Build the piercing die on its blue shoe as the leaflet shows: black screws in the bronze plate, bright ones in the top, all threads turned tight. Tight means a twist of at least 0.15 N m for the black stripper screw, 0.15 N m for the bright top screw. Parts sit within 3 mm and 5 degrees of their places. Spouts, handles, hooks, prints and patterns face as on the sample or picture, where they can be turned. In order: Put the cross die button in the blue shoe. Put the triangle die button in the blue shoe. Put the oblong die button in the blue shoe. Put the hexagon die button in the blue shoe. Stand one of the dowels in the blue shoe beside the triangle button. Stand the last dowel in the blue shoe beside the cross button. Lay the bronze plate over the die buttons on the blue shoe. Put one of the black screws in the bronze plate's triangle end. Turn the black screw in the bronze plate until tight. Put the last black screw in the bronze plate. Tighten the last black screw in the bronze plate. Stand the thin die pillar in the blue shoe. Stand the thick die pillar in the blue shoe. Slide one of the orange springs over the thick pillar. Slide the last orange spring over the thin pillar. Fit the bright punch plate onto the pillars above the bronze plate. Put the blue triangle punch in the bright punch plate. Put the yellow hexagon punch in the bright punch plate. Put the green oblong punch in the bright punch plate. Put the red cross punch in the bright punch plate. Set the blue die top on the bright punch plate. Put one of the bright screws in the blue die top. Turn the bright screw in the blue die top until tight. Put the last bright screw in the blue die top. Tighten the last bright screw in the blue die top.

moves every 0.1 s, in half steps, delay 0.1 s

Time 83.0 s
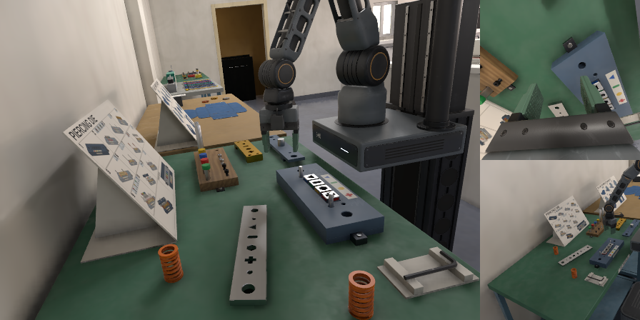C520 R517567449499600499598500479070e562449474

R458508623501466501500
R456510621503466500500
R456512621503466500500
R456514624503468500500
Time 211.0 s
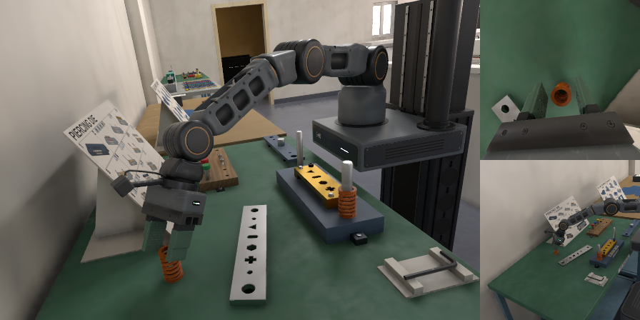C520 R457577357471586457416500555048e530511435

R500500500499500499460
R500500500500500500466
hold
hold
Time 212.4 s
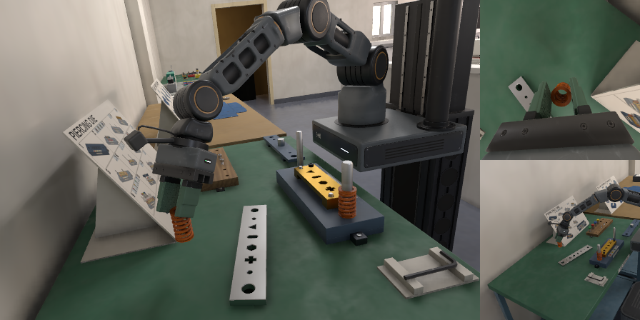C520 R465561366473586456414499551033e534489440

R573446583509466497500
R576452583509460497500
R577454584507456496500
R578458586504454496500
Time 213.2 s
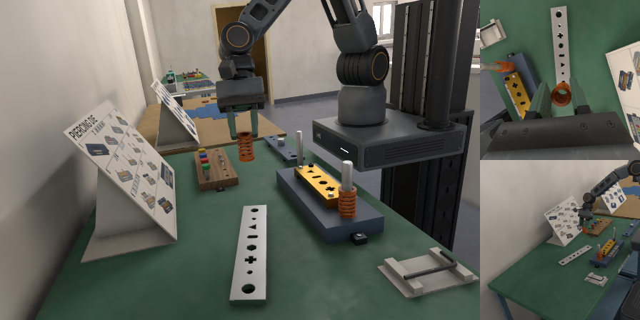C520 R498541403503589454400500494033e554454466

R581472589496456499500
R583474590494460497500
R580478590494464497500
R575484588494474497500
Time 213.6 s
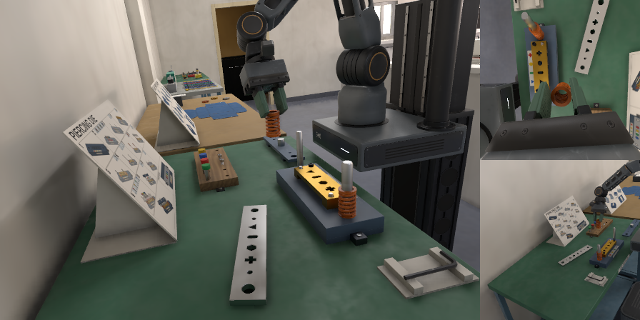C520 R515535422518587454406500465033e567447478

R574492584496484499500
R560506570499490499500
R543520550
R521526527
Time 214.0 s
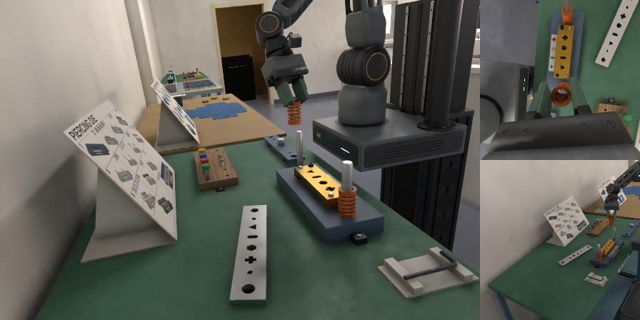C520 R530536439523585454411500455033e583444487

R508524511
R503516503
hold
hold
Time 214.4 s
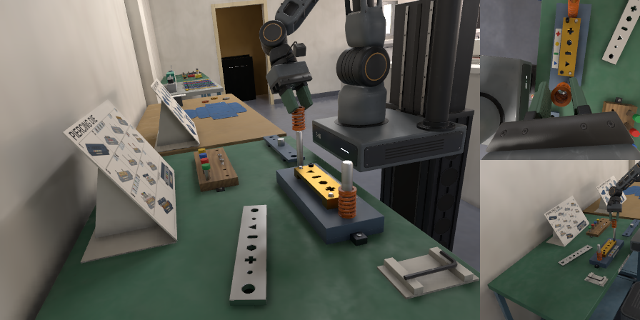C520 R531539441524585454411500454033e582444487

hold
R497500500
R497504500
R499508501500502500500
R500512500
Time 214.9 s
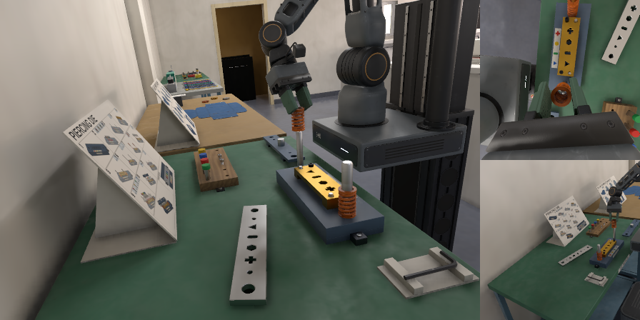C520 R531540441524586454411500455033e581444487

R500518500
R500526500
R500540500
R501552501
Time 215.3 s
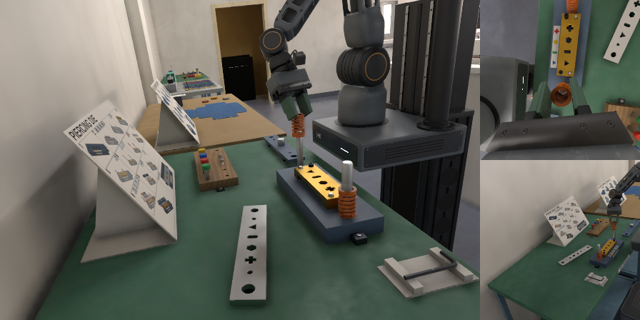C520 R531546441523585454411500455033e576445485

R500558500
R500558500
R501558501
R501556501
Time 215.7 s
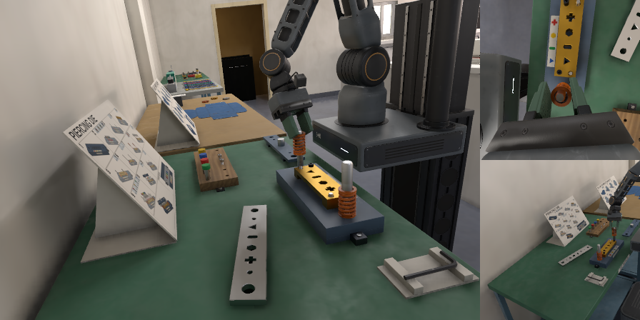C520 R531558441524585453411500455033e568446482

R499548501
R499536501
R500524500
R500514500
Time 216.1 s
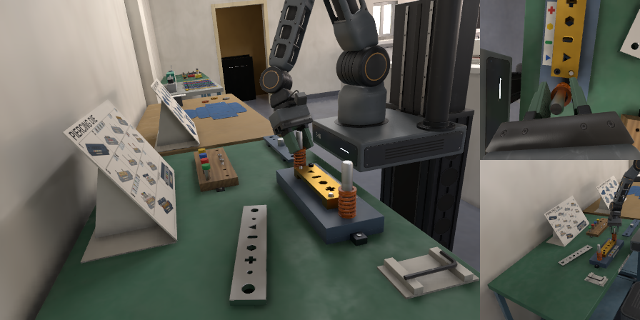C520 R531567441524585453411500455033e558450478

R500506500
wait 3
R500500500500500500511
hold
hold
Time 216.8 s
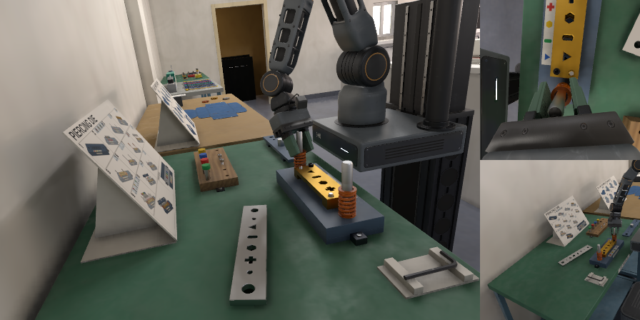C520 R531569441523585453411500455033e556451478

hold
hold
hold
R500492500
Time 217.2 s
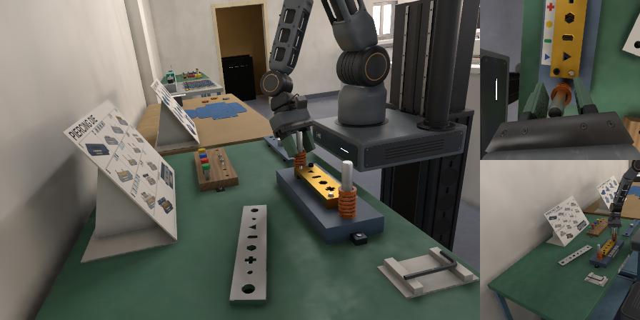C520 R531569441523585453411500455044e556451477

R500478500
R500462500
R500448500
R500442500
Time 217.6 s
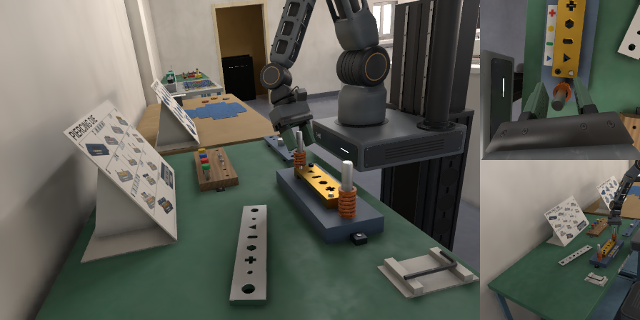C520 R531561441523585453411500455044e563448480

R500440500
R497444494
R493448484
R481462463501500499528
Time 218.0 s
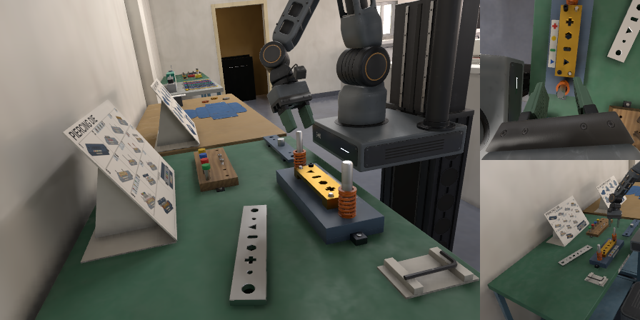C520 R531550440523586454411500455044e572446483

R463484433506504500500
R450506412513510499500
R446522405520518500500
R444532403527524502500
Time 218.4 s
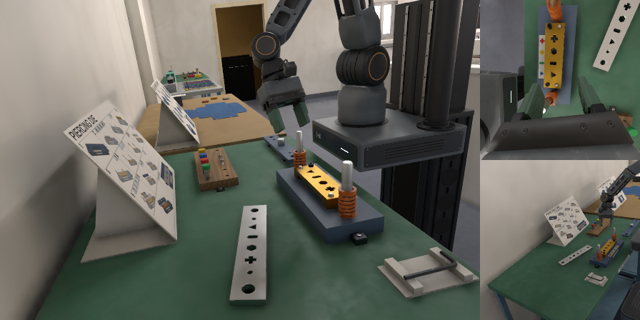C520 R521549423521590461408504462067e565448476

R443536402531526503500
R442542403531528506500
R444548406531530509500
R446552410531532509500
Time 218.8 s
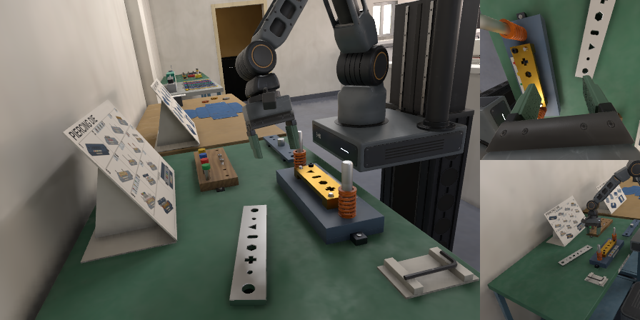C520 R510556404512597477402508480072e556455463

R446556410530532510500
R449564413525528512500
R451572419520522512500
R460576433513516507500
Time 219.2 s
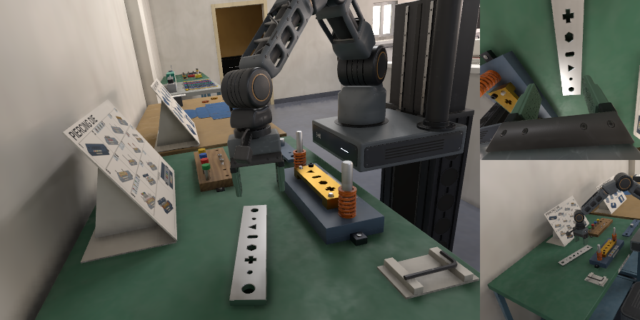C520 R499568385502600496400502502072e546472444

R472574452506508503500
R483562474501502501500
R493546490
R497526497
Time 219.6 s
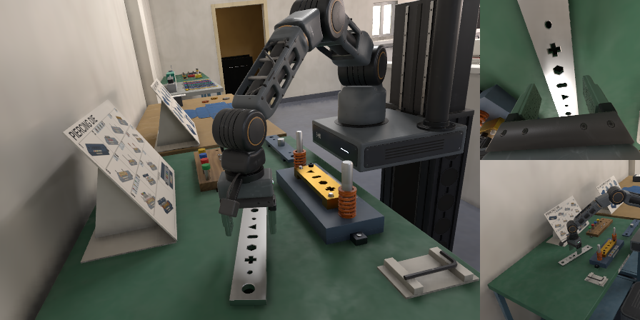C520 R494582376500600501400500508072e541490433

R500510500
hold
hold
hold
R499506501
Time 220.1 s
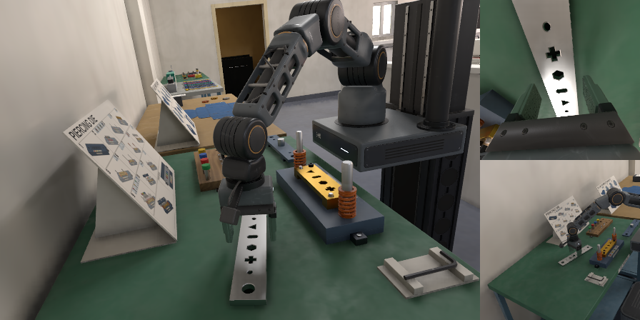C520 R494585376500600501400500508072e540492432

R499512501
R500520500
R500524500
R500520500
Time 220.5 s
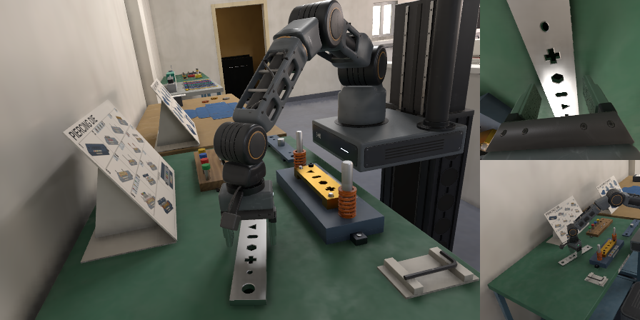C520 R494588376500600501400500508072e540494432

R500512500
R500506500
R500502500
hold
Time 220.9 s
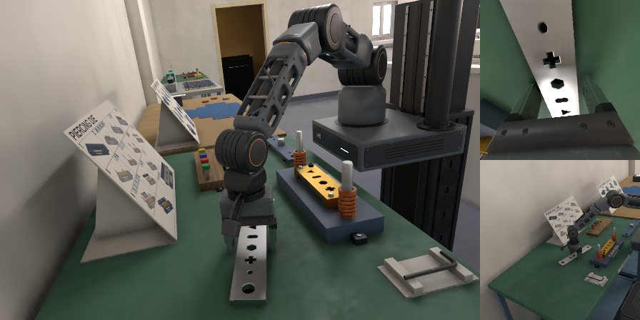C520 R494590376500600501400500508072e539496431

R500498500500500500460
R500500500500500500460
R500500500500500500460
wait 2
R500500500500500500460
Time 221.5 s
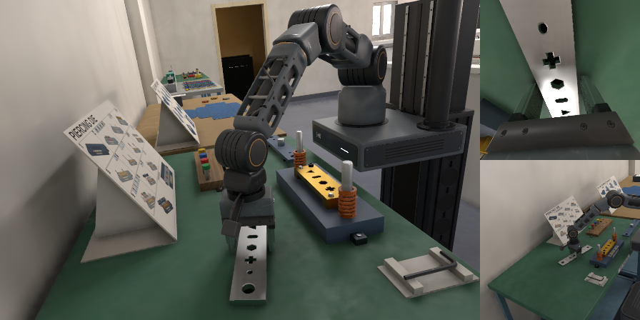C520 R494590376500600501400500508061e539496431

R500500500500500500460
R499500501500500500490
R499500501500500500490
R500500500500500500490
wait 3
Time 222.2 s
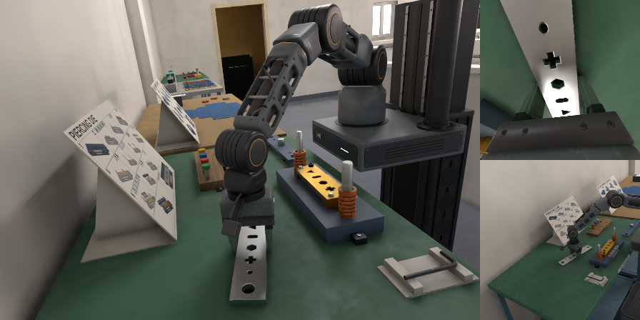C520 R494590376500600501400500508056e539496431

hold
R499484501
R500464503
R507430507
R518406516499498501500
R534390529499494501500
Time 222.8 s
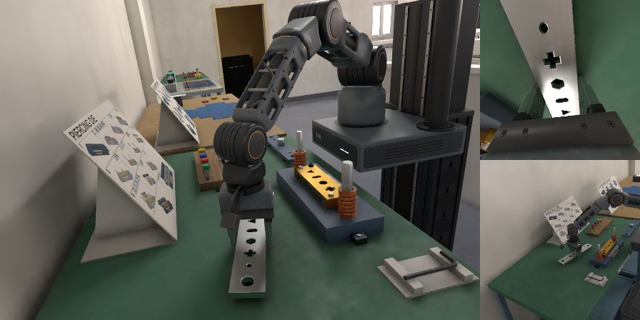C520 R494585377500600501400500508056e541491433

R545394540500490500500
R555406547500486500500
R560418553500484500500
R564424557500484500500
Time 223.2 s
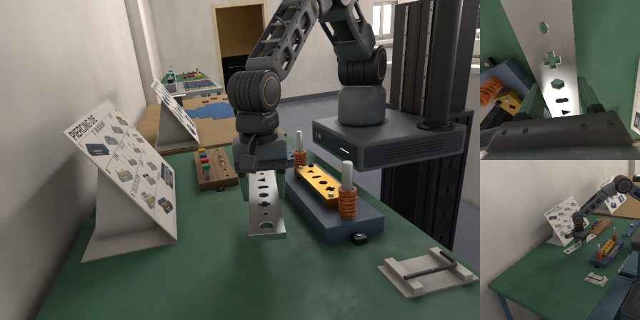C520 R504565385500600500400500501056e549472442

R567430563501484499500
R570436563501482499500
R571442564500484500500
R573450566501486501500
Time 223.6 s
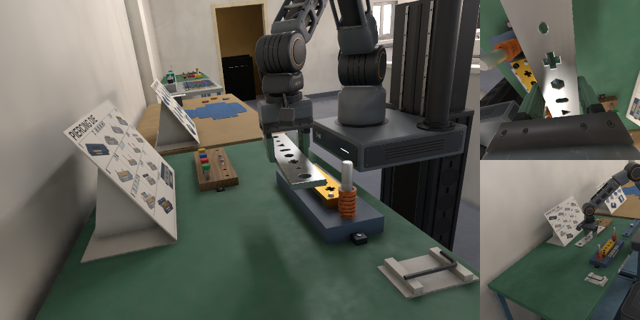C520 R518552398500600500401500488056e561457455

R573460566501490501500
R562482554500494500500
R546504541
R525518523
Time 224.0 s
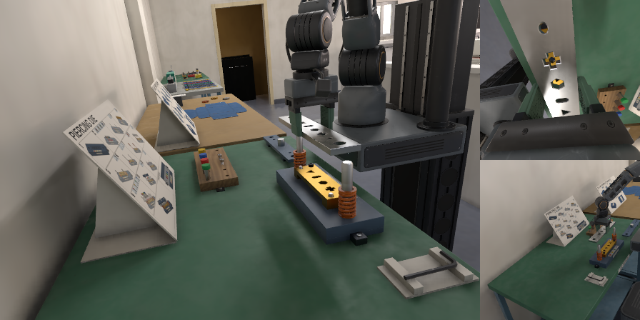C520 R533546411500600500402500480056e572448468

R508520509
R501508501
R500496500
hold
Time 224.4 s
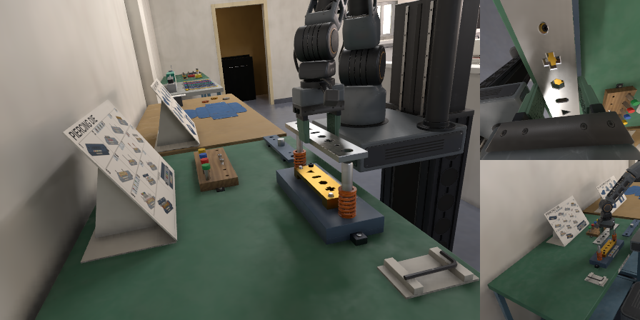C520 R536551414500600500402500480056e573448469

hold
hold
hold
R501494501503498500500
R501498501
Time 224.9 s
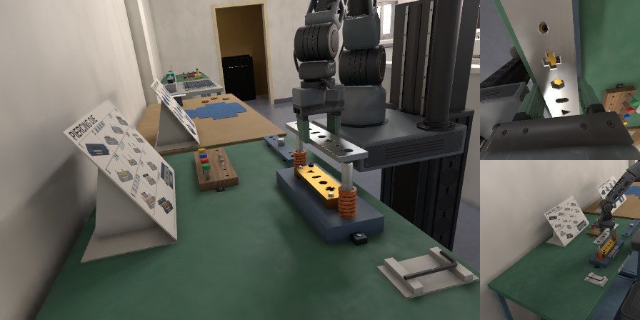C520 R536551414500600500402500480056e573448468

R501500501500500500500
R501500501
R500502500
R500502500
